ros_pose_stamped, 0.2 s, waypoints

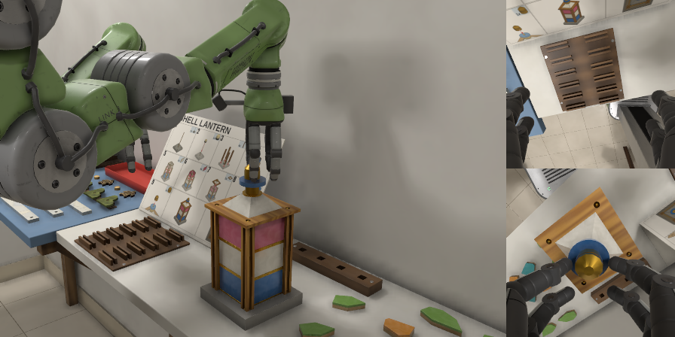R 512 55 274, 0 0 -100, 38 92 0, 38, tips 18 -27 147, 18 27 147, -18 27 147, -18 -27 147. L 359 402 223, 0 0 -100, 0 -100 0, 126, tips 18 74 147, 18 -74 147, -18 -74 147, -18 74 147. Base. Camera 79 -736 561, 44 84 -30, 89 -46 1
right_pose: {position: {x: 0.5122, y: 0.0555, z: 0.2744}, orientation: {x: -0.196, y: -0.981, z: 0.001, w: 0.001}}
right_gripper: {position: 0.0383}
right_thumb: {thumb_x: 0.0182, thumb_y: -0.0270, thumb_z: 0.1467}
right_index: {index_x: 0.0184, index_y: 0.0273, index_z: 0.1470}
right_middle: {middle_x: -0.0184, middle_y: 0.0265, middle_z: 0.1469}
right_ring: {ring_x: -0.0184, ring_y: -0.0267, ring_z: 0.1466}
left_pose: {position: {x: 0.3588, y: 0.4022, z: 0.2235}, orientation: {x: 1.000, y: 0.000, z: -0.001, w: 0.000}}
left_gripper: {position: 0.1261}
left_thumb: {thumb_x: 0.0184, thumb_y: 0.0740, thumb_z: 0.1466}
left_index: {index_x: 0.0184, index_y: -0.0741, index_z: 0.1465}
left_middle: {middle_x: -0.0184, middle_y: -0.0741, middle_z: 0.1465}
left_ring: {ring_x: -0.0184, ring_y: 0.0741, ring_z: 0.1465}
base: {forward: 0.0000, left: 0.0000, turn_left: 0.000}

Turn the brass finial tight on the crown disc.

right_pose: {position: {x: 0.5131, y: 0.0631, z: 0.2747}, orientation: {x: 0.038, y: -0.999, z: 0.002, w: 0.001}}
right_gripper: {position: 0.0385}
right_thumb: {thumb_x: 0.0182, thumb_y: -0.0270, thumb_z: 0.1475}
right_index: {index_x: 0.0184, index_y: 0.0279, index_z: 0.1470}
right_middle: {middle_x: -0.0184, middle_y: 0.0267, middle_z: 0.1471}
right_ring: {ring_x: -0.0184, ring_y: -0.0267, ring_z: 0.1469}
left_pose: {position: {x: 0.3589, y: 0.4021, z: 0.2235}, orientation: {x: 1.000, y: 0.000, z: -0.001, w: 0.000}}
